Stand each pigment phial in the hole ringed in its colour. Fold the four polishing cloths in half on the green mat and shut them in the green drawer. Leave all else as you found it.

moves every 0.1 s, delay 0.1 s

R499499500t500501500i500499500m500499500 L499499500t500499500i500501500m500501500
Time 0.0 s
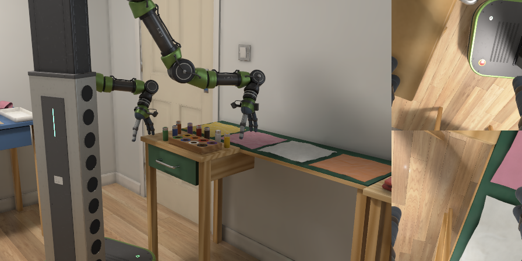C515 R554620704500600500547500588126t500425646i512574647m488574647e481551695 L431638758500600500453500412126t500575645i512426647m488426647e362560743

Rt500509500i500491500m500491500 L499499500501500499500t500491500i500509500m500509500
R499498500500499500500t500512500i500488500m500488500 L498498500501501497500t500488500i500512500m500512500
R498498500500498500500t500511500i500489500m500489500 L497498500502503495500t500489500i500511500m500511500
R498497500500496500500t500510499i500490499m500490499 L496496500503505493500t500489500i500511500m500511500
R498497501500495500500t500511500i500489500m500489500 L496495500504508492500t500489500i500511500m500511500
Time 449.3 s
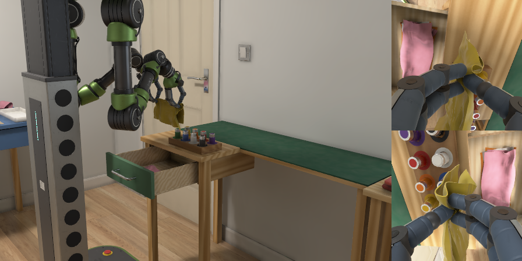C515 R474594717515598512423519439000t500488643i512499644m488499645e431588632 L446594750514598512571481568000t500516643i512502644m488503644e355587720

R489545485501500499500 L485545482501500499500
R493552491 L489552488
R495557494501500499500 L491557492501500499500
R497559496 L493559494
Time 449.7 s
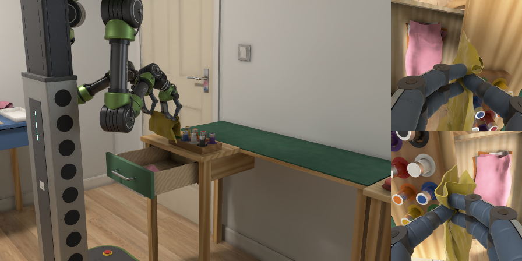C515 R471608713516598513423520439000t500488643i512499644m488499645e427586618 L441608744515598513570480568000t500516643i512502644m488503644e340585719

R497558497 L495558496
R498556498 L497556497
R499553499 L499553499
R499550499 L499551500
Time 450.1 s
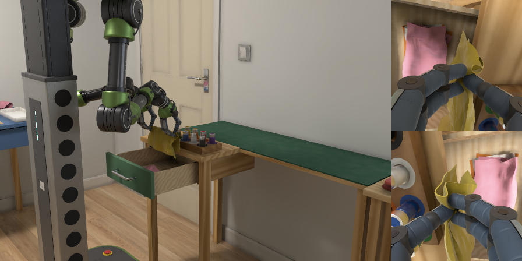C515 R470627712516598513423521440000t500488643i512499644m488499645e426584611 L440627743516598514570479568000t500516643i512502644m488503644e333583720

R500547499 L500548500
R499542499 L500542500500500499500
R499536499 L500535500
R497527498 L500527500
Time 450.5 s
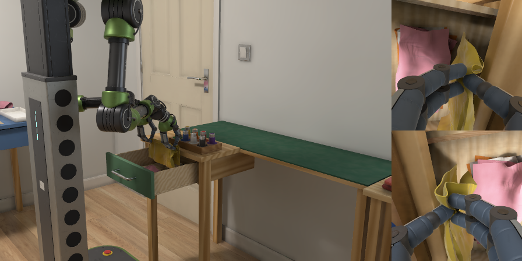C515 R470641712516598513423521440000t500488643i512499644m488499645e425584611 L440642743516598514570479568000t500516643i512502644m488503644e333583720

R495520496 L499520500
R493515494 L499515499
R493512493 L498512498
R495510496 L497511498
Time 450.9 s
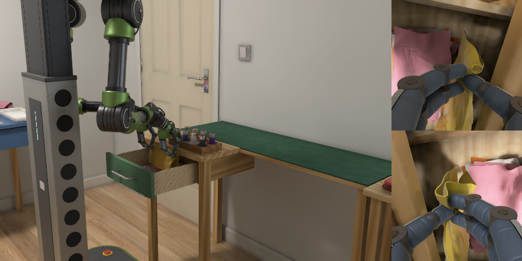C515 R469648711516598513423521440000t500488643i512499644m488499645e426584610 L440648743516598513570479568000t500516643i512502644m488503644e333583720

R498510498 L497510497
R500511500 L496510497
R500511501 L495511496
R498512499 L493512495
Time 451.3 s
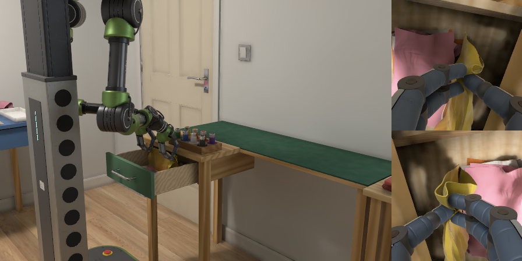C515 R468652710516598513423521439000t500488643i512499644m488499645e426584610 L439652742516598514570479568000t500516643i512502644m488503644e333583720

R494512496 L491513494
R490513492 L490513492
R486513488 L489513490
R484513486 L487513489
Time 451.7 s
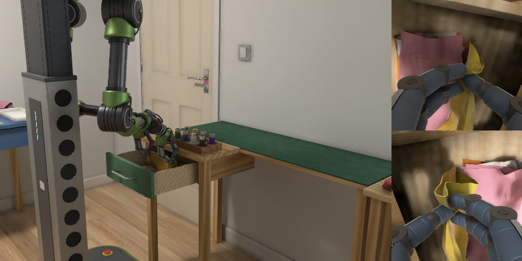C515 R466656709516598513423521440000t500488643i512499644m488499645e426584609 L436656740516598514570479568000t500516643i512502644m488503644e332583721

R483512485499500501500 L485512488499500501500
R483511485499500502500 L485511488498500502500
R483510486498500503500 L485509487497500503500
R484508486498500503500 L486508488497500503500
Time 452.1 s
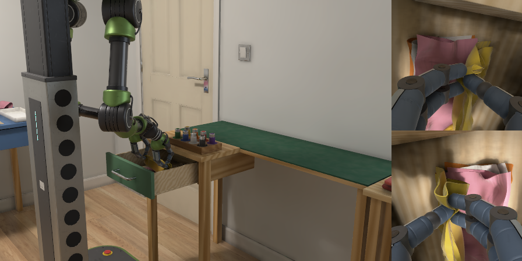C515 R461659704515598513423520439000t500488643i512499644m488499645e428583606 L432660736515598513571480568000t500516643i512502644m488503644e329582723

R485507487497500503500 L486506489497500503500
R487505489 L488505490498500503500
R488503491498500502500 L489503492
R491502493499500502500 L491503493499500502500
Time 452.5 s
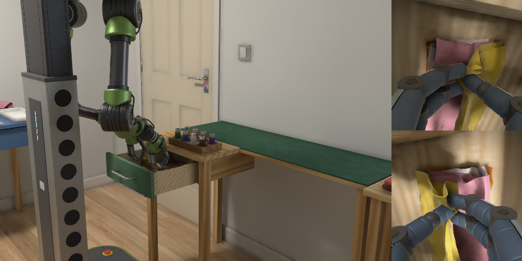C515 R456662700512599510422516439000t500488643i512499644m488499645e430582603 L428662733512599510571484569000t500516643i512502644m488503644e328581725

R493502494 L493502494
hold
hold
hold
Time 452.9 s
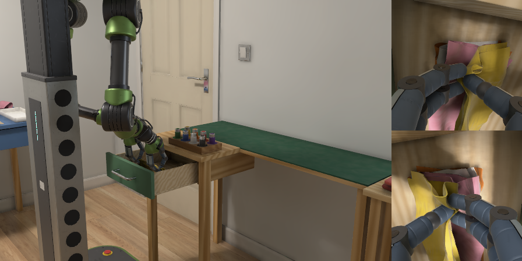C515 R454662699511599510422515439000t500488643i512499644m488499645e431581602 L426662731511599509571486569000t500516643i512502644m488503644e327581726

hold
hold
hold
R500500501 L500500501
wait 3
R499501500 L499501499
R498501499 L498501498
R497501498 L497501498
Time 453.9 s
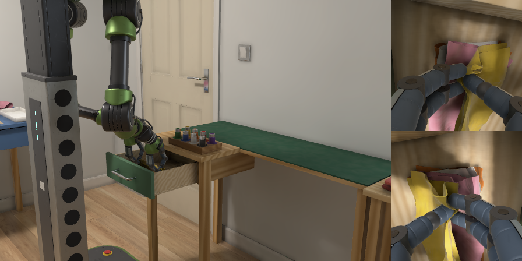C515 R454663699511599510422514439000t500488643i512499644m488499645e431581602 L426663731511599509571486569000t500516643i512502644m488503644e327581726

R496501497t500525486m500480487 L497501498i500516490m500519489
R496501497t500517492i500491494m500490493 L497501498t500482492i500507494m500509493
Rt500502499i500509500m500508499 L497501497t500496499i500490501m500490500
R498501498t500491502i500521502m500521501 Lt500506502i500477503m500477502
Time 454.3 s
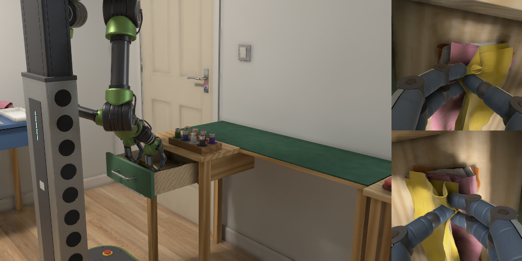C515 R453663698511599510422515439000t500488643i512500644m488499645e431581601 L425663731511599509571486569000t500515643i512501644m488502644e326581727

Rt500487503i500523503m500523502 Lt500510503i500476503m500475502
R499500499499500500500t500487503i500519502m500520502 L499500499m500479502
R498499498498500501500t500494501i500508501m500509501 L498499498499500501500t500505502i500492501m500491501
R496499497497500503500 L496499497498500503500
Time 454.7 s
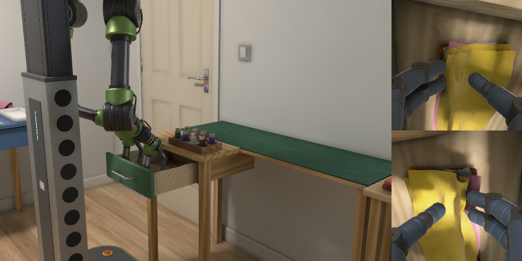C515 R453663698511599509422514439027t500477645i512522647m488522647e432581601 L424663730511599509571486569028t500523645i512478646m488478646e326581727

R494499496497500504500m500499500 L495499496496500504500m500501500
R493499495496500505500 L495499496496500505500
R493499494496500505500 L495499495496501505500
R493499494496500505500 L494499495496501505500
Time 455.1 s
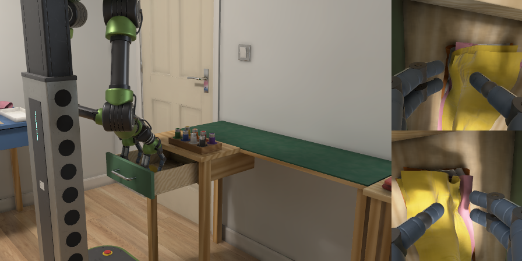C515 R451663696507600505422509438028t500477645i512522647m488522647e431581601 L423663729507600505572491569029t500524646i512477647m488477647e326581727

R493499494496500505500 L494499495496500505500
R492499494496500504500 L494499495496500504500
R492499494497500503500 L494499495497500503500
R494499495498500502500 L495499496
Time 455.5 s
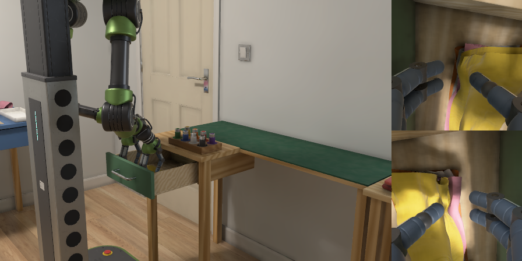C515 R449663695502600501421502438028t500477645i512522647m488522647e431581601 L421663727502600501572498569029t500524646i512477647m488478647e326581726

R495499496 L496499497
R497496497 L497496498
R498493498 L498493499
R499486499 L499486499
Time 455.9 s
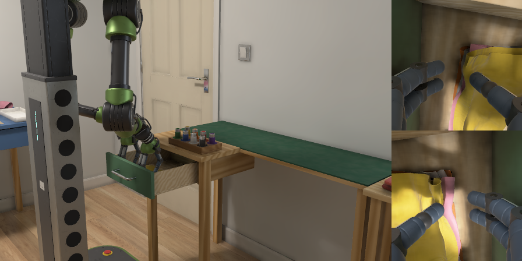C515 R447662693500600500422500438027t500477645i512521647m488522647e431581600 L420662726501600500572500569029t500524646i512478647m488478647e326580726

R499479499 L499479499
R500473500 L500473500
R500469500 L500469500
R501467501 L501467501
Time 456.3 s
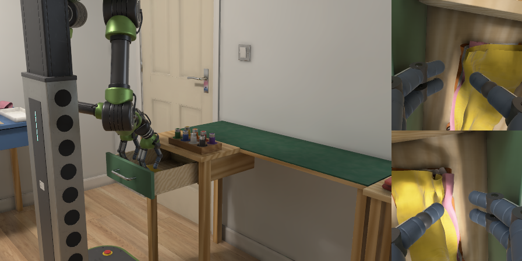C515 R447656693500600500421500438028t500477645i512522647m488522647e432580599 L420656726501600500573499569029t500524646i512478647m488478647e324580727

R502466501 L501466501
R502466502 L502466502
R503466502 L503466503
R504466503 L504466503
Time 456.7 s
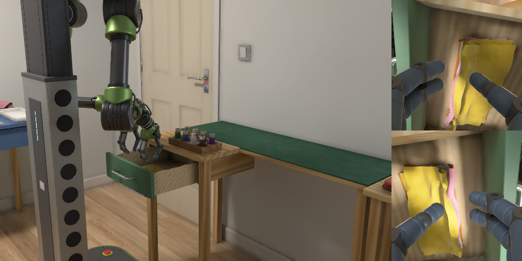C515 R448645694500600500421500438028t500477645i512522647m488522647e431579597 L420645727501600500572499569029t500524646i512478647m488478647e322579727

R505466504 L505466504
R507467506 L506467506
R508467507 L508468506
R508469507 L508470507
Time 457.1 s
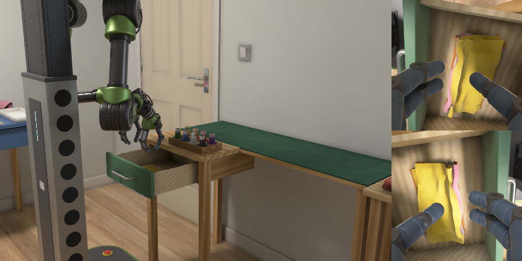C515 R449635695500600500421500438028t500477645i512522647m488522647e430580598 L422635728501600500572500569029t500524646i512478647m488478647e323579725

R508472507 L508472507
R507478505 L507478506
R505485504 L505484504
R502491502
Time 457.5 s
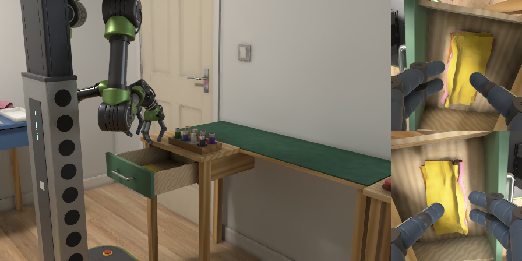C515 R452626697500600500421500438028t500477645i512522647m488522647e428581601 L424626730501600500572500569029t500524646i512478647m488478647e325580723

hold
R500498500 L500498500
hold
hold
hold
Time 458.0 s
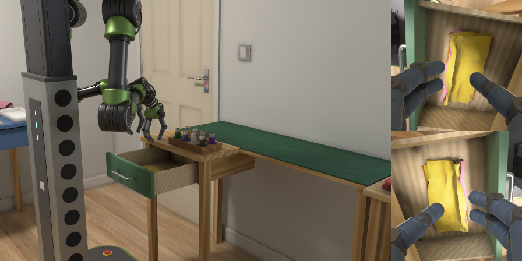C515 R452625698500600500421500438028t500477645i512522647m488522647e428581602 L425625731501600500572500569029t500524646i512478647m488478647e326581723

B499500500
B493504500
B481510500
B468516500
B457521500
